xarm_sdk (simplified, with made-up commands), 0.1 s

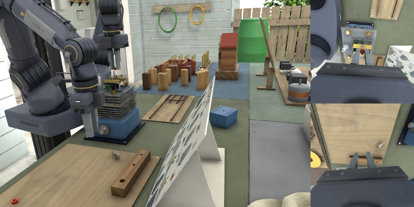R 446 -317 153, 0 0 -100, -30 95 0, 25. L 322 -18 271, 0 0 -100, 99 14 0, 14. Base. Camera 926 -806 462, -45 82 -34, 88 47 -5
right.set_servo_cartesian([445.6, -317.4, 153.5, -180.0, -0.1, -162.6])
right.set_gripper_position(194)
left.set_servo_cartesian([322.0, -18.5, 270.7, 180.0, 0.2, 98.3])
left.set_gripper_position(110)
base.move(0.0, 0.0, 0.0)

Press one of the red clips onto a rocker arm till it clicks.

right.set_servo_cartesian([445.7, -317.3, 153.4, -180.0, -0.1, -162.6])
left.set_servo_cartesian([322.0, -18.2, 258.2, 180.0, 0.1, 98.3])
left.set_gripper_position(0)
base.move(0.0, 0.1, 0.0)
